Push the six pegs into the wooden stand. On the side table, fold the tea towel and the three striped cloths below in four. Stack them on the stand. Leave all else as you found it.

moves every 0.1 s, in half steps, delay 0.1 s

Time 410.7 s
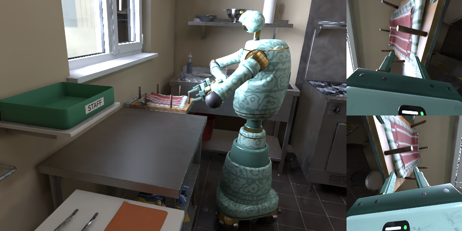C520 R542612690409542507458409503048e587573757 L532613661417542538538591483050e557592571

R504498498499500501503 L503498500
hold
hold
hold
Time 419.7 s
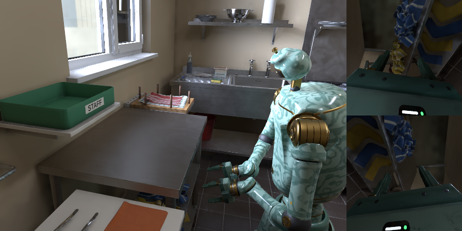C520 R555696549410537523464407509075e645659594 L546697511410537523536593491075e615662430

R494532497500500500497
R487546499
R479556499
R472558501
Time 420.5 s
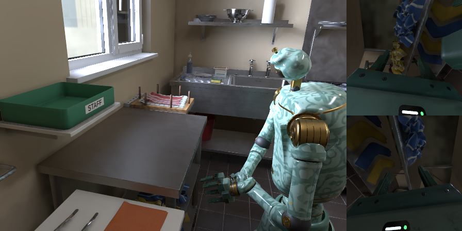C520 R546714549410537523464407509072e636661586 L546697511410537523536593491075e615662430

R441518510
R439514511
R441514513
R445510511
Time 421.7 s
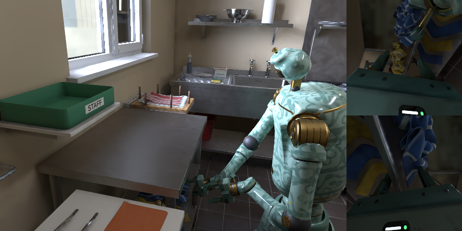C520 R520721555410538523463407509069e616656576 L546697511410537523536593491075e615662430

R500508500
R500502500500500500497
hold
R501500499500500500497
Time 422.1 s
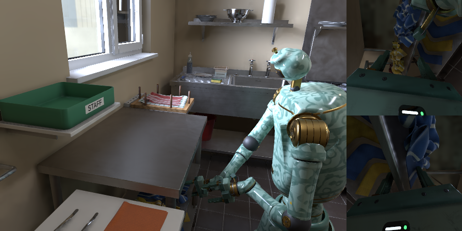C520 R520723555410538523464407509063e616656574 L546697511410537523536593491075e615662430

hold
R500500500500500500497
R500498500
R500498500500500500497
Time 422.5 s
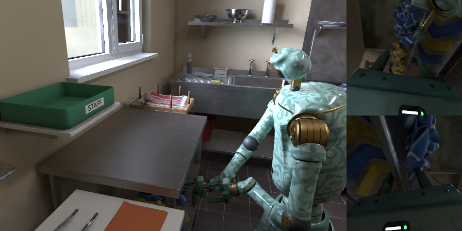C520 R520723554410538523463407509057e616656574 L546697511410537523536593491075e615662430

hold
R501500501500500500497
hold
R503502500500500500497
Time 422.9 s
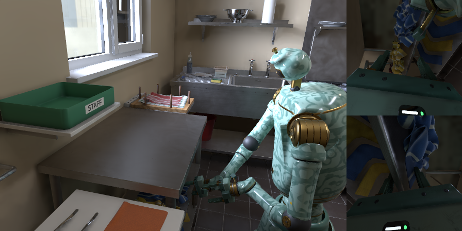C520 R520722554410537523464407509052e616656574 L546697511410537523536593491075e615662430

hold
R503504500499500499497
hold
R503504500499500499497
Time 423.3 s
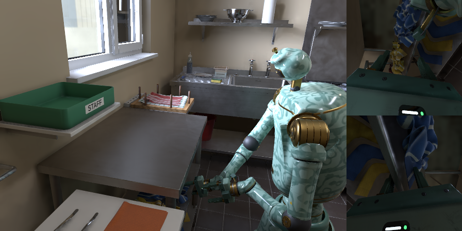C520 R520722554410537523464407509048e616656574 L546697511410537523536593491075e615662430

hold
R503506500
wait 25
R508506497
R515506495e503500508
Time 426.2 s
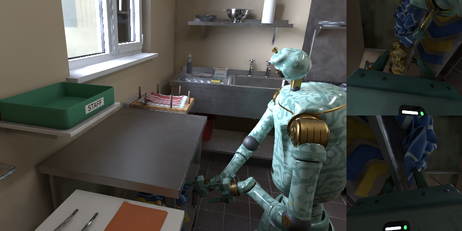C520 R520722554410536523465407509046e616656574 L546697511410537523536593491075e615662430

R523506497e510502513
R525506497498500496497
R530506495
R531506494
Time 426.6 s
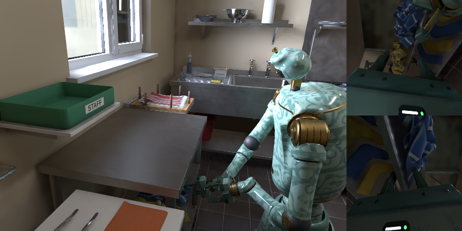C520 R524721553410536523465407509044e618657576 L546697511410537523536593491075e615662430

R531506494
R530506495
R528506494
R528506494
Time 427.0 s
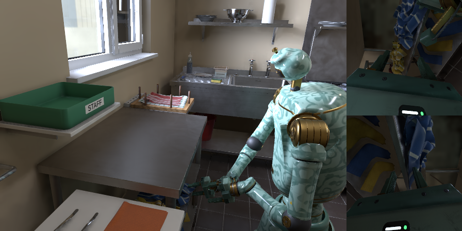C520 R530721552410537523464407509044e623659578 L546697511410537523536593491075e615662430

R528506494499500499497
R524506495
R520506497
R516508498
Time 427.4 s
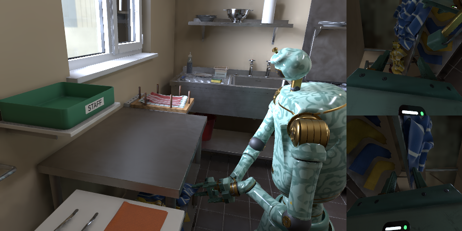C520 R535721551410536523465407509042e627660579 L546697511410537523536593491075e615662430

R510508498
hold
R500500500500500500497
hold
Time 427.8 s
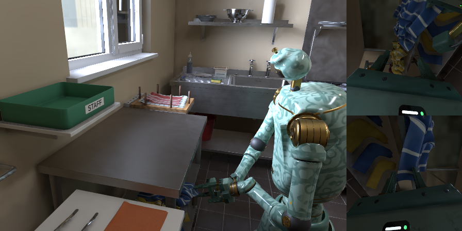C520 R537722550410537523464407509041e628660580 L546697511410537523536593491075e615662430

R500500500500500500497
hold
R500498500499500499497
hold
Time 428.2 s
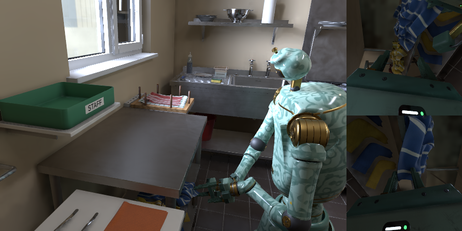C520 R537722550410537523464407509035e628660579 L546697511410537523536593491075e615662430

R500500500500500500497
hold
R500500500500500500497
R500498500500500500490
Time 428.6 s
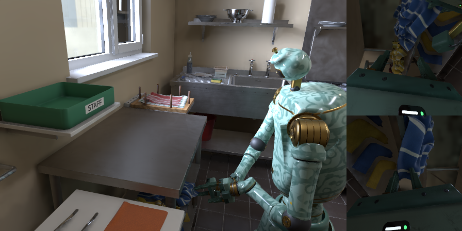C520 R537722550410537523464407510029e628660580 L546697511410537523536593491075e615662430

R500484500500500500490
R503474500500500500491
R503480500500500500492
R500492500500500500495
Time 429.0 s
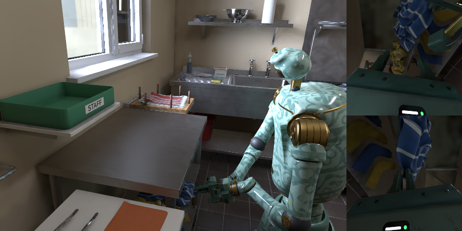C520 R537719550410538523464407510010e629660581 L546697511410537523536593491075e615662430

hold
hold
R507494504501500501500 L501500501
R514486508 L503502503
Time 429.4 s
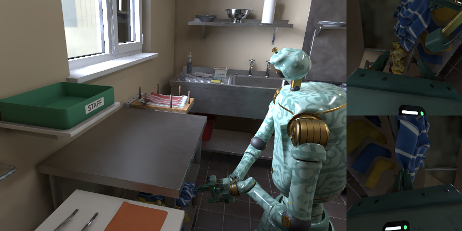C520 R537719550410538523464407510002e629660582 L546697511410537523536593491075e615662430

R521480512502500504500 L503504506501500501500
R524478518502500507500 L503506508
R527480523e521496533 L502508513500500503500
R526482528500500506500 L503510514500500503500
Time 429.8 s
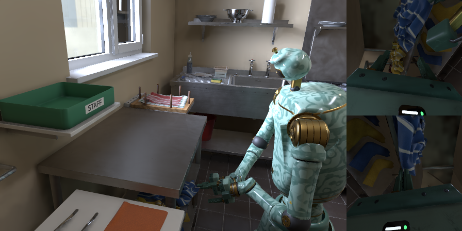C520 R541715553409535523466406508002e634660586 L546698512410537523536593491075e615662431

R523484531502500507500 L503510514
R523486531 L503510514501500501500
R522488532502502504500 L502512516
R521488533502502507500 L503512517
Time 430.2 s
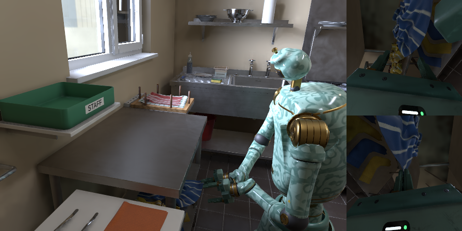C520 R547711559408532523469405508002e639658594 L547700515409535523534594492075e615663435

R519490535 L503512517500500503500
R519492535500500503500 L502510516
R518494536502500504500 L502510516500500503500
R518494536 L503510514500500503500
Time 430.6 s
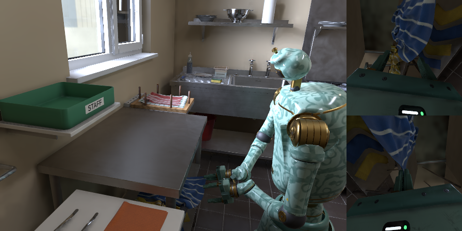C520 R551709567407529524472404507002e643656600 L547703519409534523533594492075e615664439

R515494534500500503500e508486527 L502508513501500501500
R513496529500500503500 L500506511501500501500
R509498522 L502506507501500501500
R506498517501500501500 L502506504
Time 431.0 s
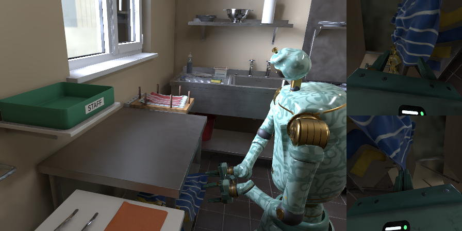C520 R554708574407527524474404507002e646653605 L547705522408532523531595492075e615664443

hold
R502500504
hold
hold
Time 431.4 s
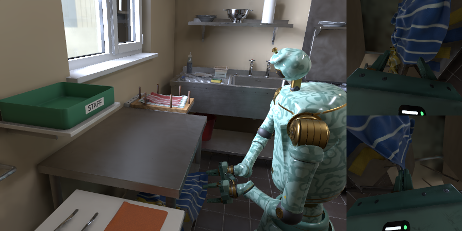C520 R555708576406526524475403506002e647653607 L548706523408531524531595493075e615664443

hold
hold
hold
hold
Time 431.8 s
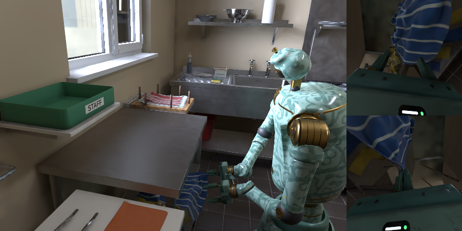C520 R555708576407526524475403506002e647652607 L548706523408531524531595493075e615664443

hold
hold
hold
hold
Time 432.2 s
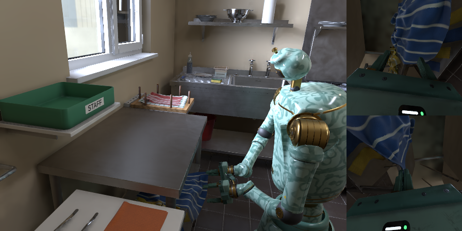C520 R555708576407526524475403506002e647653607 L548706522408531524531595493075e615664443

hold
hold
hold
hold
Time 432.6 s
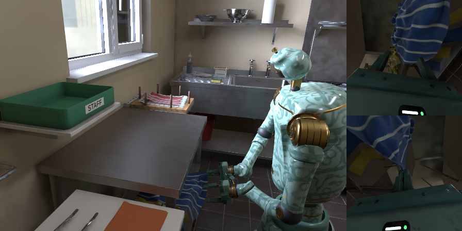C520 R555708576407526524475403506002e647653607 L548706522408531524531595493075e615664443

hold
hold
hold
R504484496506496500500 L510500493506502500500
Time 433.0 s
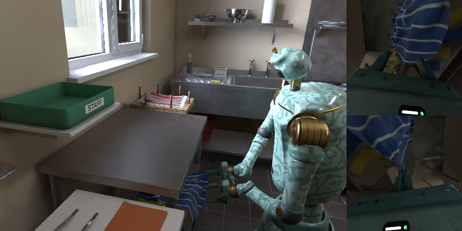C520 R555708576407526524475403506002e647653607 L548706522408531524531595493075e615664443

R507468490513492501500 L518500484513502498500
R508454486518490501500 L526502475518504495500
R508446483524486501500 L529504472521506495500
R508444480527484501500 L529504475524506495500
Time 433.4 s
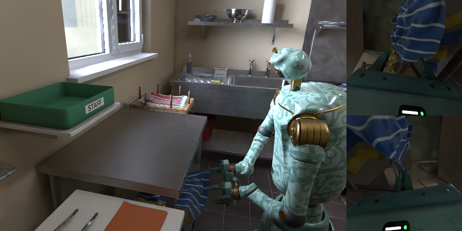C520 R556702575405524522475403497002e648651609 L551706519409531528532595500075e616663438

R507446479527486501500 L526504481525506494500
R504448476527486501500e492484520 L521506487525504491500
R502450474524486501500e488486519 L515506493527500490500
R502454474524488501500e490490513 L513506495527498490500
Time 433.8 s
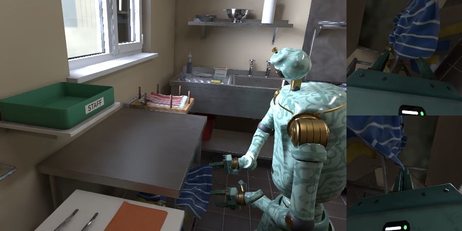C520 R558691570403521515476406475002e648647614 L557707515412530537538591516075e618662430

R501456473524488501500 L513506495527498490500
R501456470527488501500 L511506497528498488500
R499458469527488501500 L508508497528498488500
R499460469525488499500 L507508498527498490500
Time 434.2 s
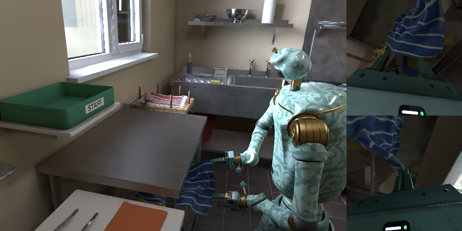C520 R558681564402519510479413455002e646645617 L559709514414530542545582535075e619661427

R496460469524488501500 L507508498527498490500
R495462468526486502500 L506506500528498488500
R495464468526486502500 L506508500527498487497
R494464466524486504500 L506508503527498487500
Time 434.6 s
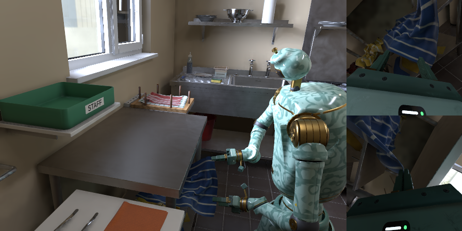C520 R557673557402517505484424437002e642645617 L561710514416528546551569552075e619661426

R494466463524486504500 L506508506527498487500
R492466465524486504500e467494499 L506508508525500485500
R492468465524486504500 L506508508525498485500
R494472466521488504500 L506508508524498487500
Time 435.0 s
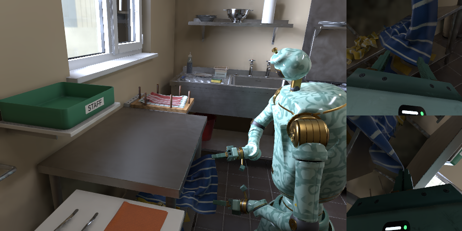C520 R556666550401516499491435425002e637644617 L562712515418527550556554563072e619661426

R494476469517488502500 L504506510521498490497
R495482476514490503500 L502504507515500493500e489500503
R497488483511494503500 L503504506511500494500
hold
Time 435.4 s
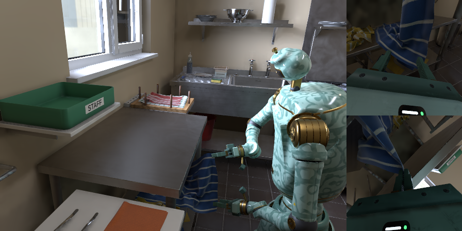C520 R554660543401514491500448414002e631644616 L563714517420526554560536572069e618661427

R500498497 L501500501501500499500
R500498500500498500500
hold
R500500500500500500500
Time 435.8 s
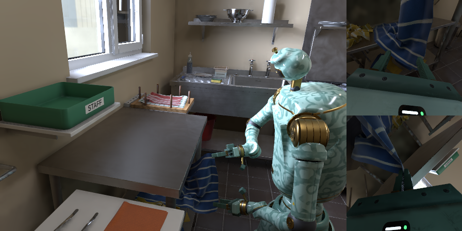C520 R554660542401514490502450413002e631644615 L563714517420526555560533573069e617661427

hold
hold
hold
R503498500 L500498500
R501488499e520502494 L499490499e510492501
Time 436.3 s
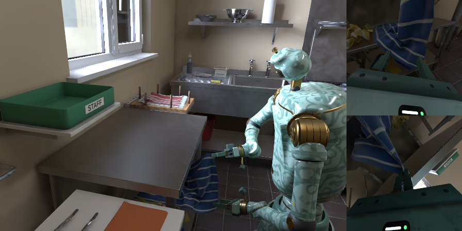C520 R554660542401514490502450413002e631644615 L563714517420526555560533573069e617661427

R500472500e545498485 L499474499e521478504
R503456500e556486479 L501456501501500501500e528466505
R503448500500500503500e553478479 L501446501e530460504
R501448501e545474479 L500448500e526458502
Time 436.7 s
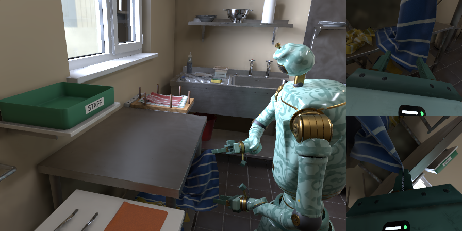C520 R554654542401514490502450413002e638643613 L563709517420525555560533573069e621657427

R500454500e539474479 L499454499e520460502
R501460499e533472479 L501460499e516460504
R503462500e533472479 L503460500e514460505
R501468501e536474477 L503466500e512462508
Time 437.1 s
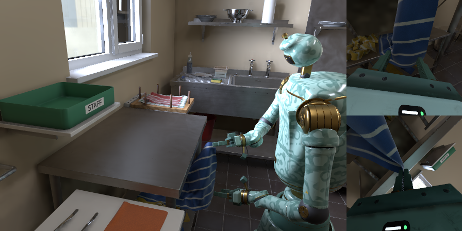C520 R554644542401513490502450413002e647637608 L563699517420525555560533573069e626648428

R500482500500500497500e535482475 L501482499e509468511
Re524494481 L501496499499500499500
hold
hold
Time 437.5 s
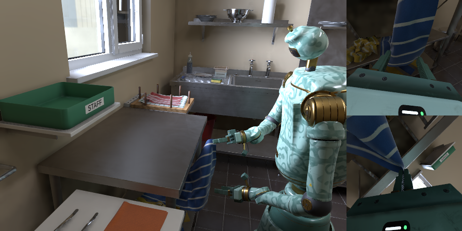C520 R554640542402515490501450413002e654633603 L563694517420526554560533573069e628642430

hold
L500498500
hold
hold
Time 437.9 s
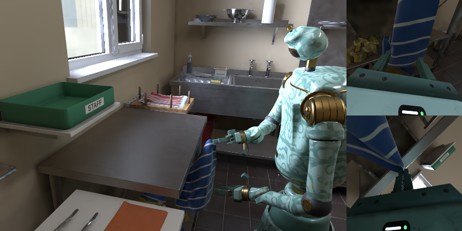C520 R554640542402515490501450413002e654633603 L563694517420526554560533573069e628642430

hold
hold
hold
hold
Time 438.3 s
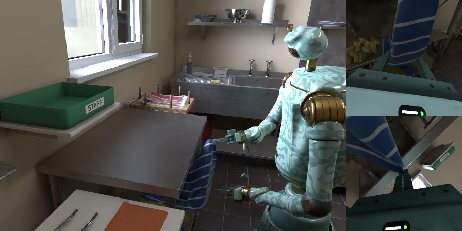C520 R554640542402514490501450413002e654633603 L563694517420526554560533573069e628642430

hold
hold
hold
hold
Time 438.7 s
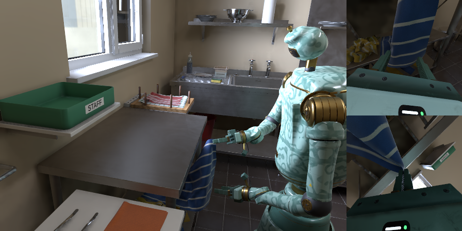C520 R554640542402514490501450413002e654633603 L563694517420526554560533573069e628642430

hold
hold
hold
hold
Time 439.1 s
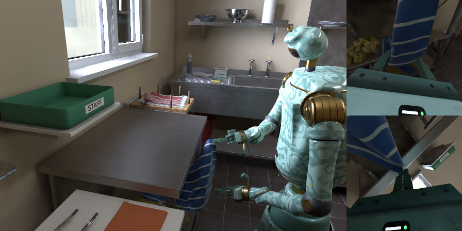C520 R554640542402514490501450413002e654633603 L563694517420526554560533573069e628642430

hold
B499504500
B498512500
B496522500
B494533499
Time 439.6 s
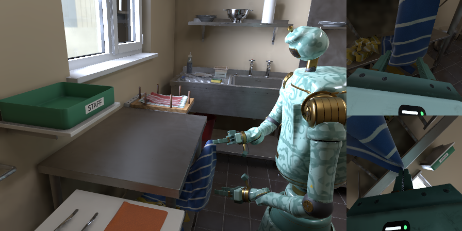C520 R554640539402514490501450413002e653633601 L563694514420526554560533573069e628642427

B492541499
B491545500
B491546500
B492545499
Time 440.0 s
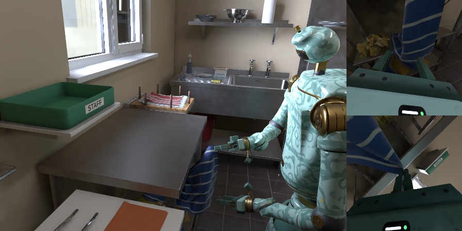C520 R553639523402514490501450413002e653633584 L562694498420526554560533573069e627642410

B493540499
B494532499
B496522500
R502500504 B498511500
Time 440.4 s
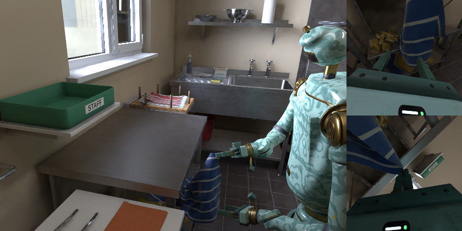C520 R552639504401514491501451413002e652633567 L561694480421526555561533572069e625642393

hold
hold
hold
hold
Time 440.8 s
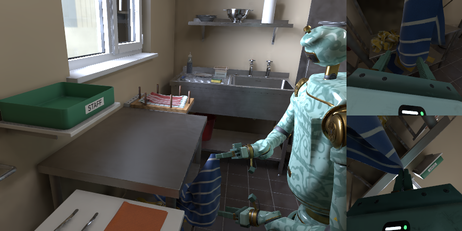C520 R552640503401514491501450413002e652633564 L561694478421526555561533572069e625642390

hold
hold
hold
hold
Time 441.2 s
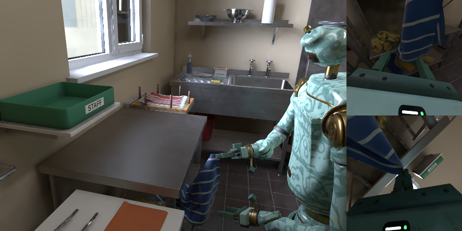C520 R552640503401514491501450413002e652633564 L561694478420526555561533572069e625642390

hold
hold
hold
hold
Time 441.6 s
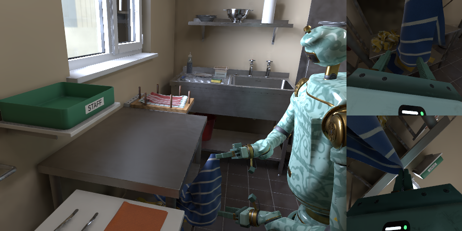C520 R552640503401514491501450413002e652633564 L561694478420526555561533572069e625642390

hold
hold
hold
hold
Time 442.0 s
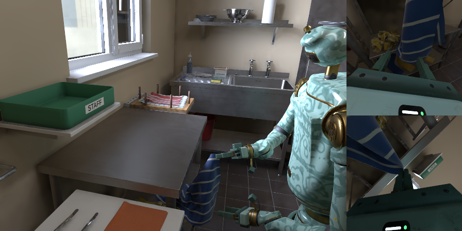C520 R552640503401514491501450413002e652633564 L561694478420526555561533572069e625642390

hold
hold
hold
hold
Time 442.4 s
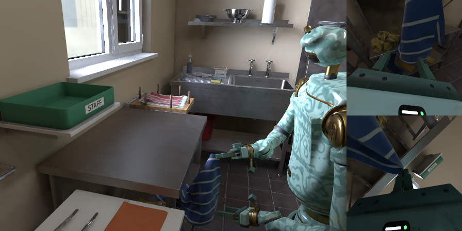C520 R552640503401514491501450413002e652633564 L561694478420526555561533572069e625642390

hold
hold
hold
hold
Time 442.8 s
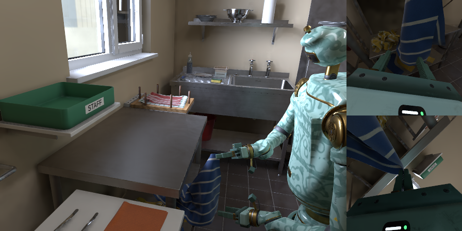C520 R552640503401514491501450413002e652633564 L561694478420526555561533572069e625642390

hold
hold
hold
hold
